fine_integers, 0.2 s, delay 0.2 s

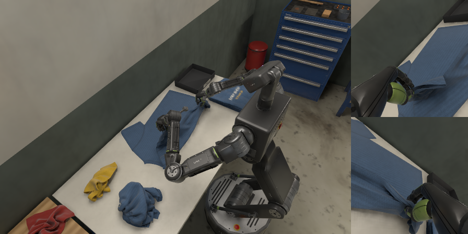R 493 -189 80, 0 0 -100, 100 -5 0, 1, tips 16 41 123, 21 57 125, 4 57 124, -12 52 122, -28 55 109. L 502 185 175, 0 0 -100, -98 19 0, 0, tips 15 -42 123, 21 -56 125, 4 -54 125, -12 -51 122, -28 -53 110. Base. Camera -175 883 1294, 45 -52 -73, -80 -60 -6
49267,-18891,8018,22803,21603,-43,109,1565,4114,12312,2121,5714,12535,370,5732,12437,-1242,5239,12202,-2781,5488,10938,50164,18477,17456,-20002,24216,-86,0,1505,-4211,12270,2058,-5550,12511,397,-5441,12460,-1233,-5054,12170,-2768,-5258,10950,0,0,0

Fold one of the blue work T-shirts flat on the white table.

47812,-18360,9144,22342,22090,-44,21,1621,4722,12104,2063,5246,12301,389,5633,12401,-1243,5228,12201,-2774,5484,10939,46920,19267,19824,-20913,23501,-24,0,1625,-4774,12080,2023,-5019,12326,408,-5295,12393,-1233,-5122,12169,-2750,-5328,10950,24,0,0
